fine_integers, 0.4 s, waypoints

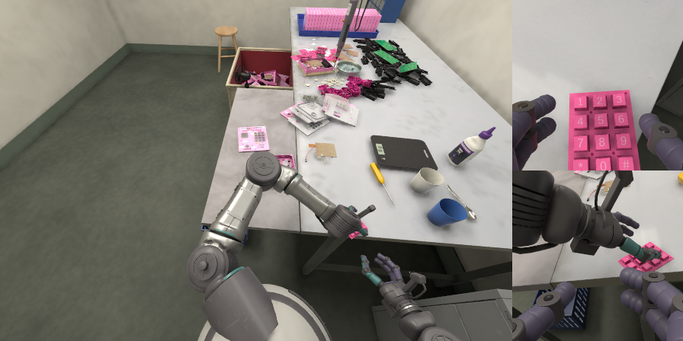R 305 -26 126, 50 77 -39, 78 -60 -19, 26, tips 0 -19 96, 8 19 96, -8 19 96. L 421 46 44, 69 -16 -71, -32 -94 -10, 49, tips 0 31 96, 8 -30 97, -8 -30 97. Camera 28 57 611, 39 47 -79, 77 -64 0
30457,-2558,12649,-20339,-8425,-11995,2629,0,-1908,9620,760,1851,9630,-760,1851,9630,42120,4583,4361,28276,-5289,11843,4915,0,3067,9617,760,-2980,9683,-760,-2976,9669

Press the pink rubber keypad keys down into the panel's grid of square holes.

30464,-2555,12643,-20339,-8428,-12000,2646,0,-1898,9643,760,1795,9626,-760,1795,9626,42238,4516,3462,28202,-5248,11938,5976,0,3590,9608,760,-3514,9668,-760,-3573,9652
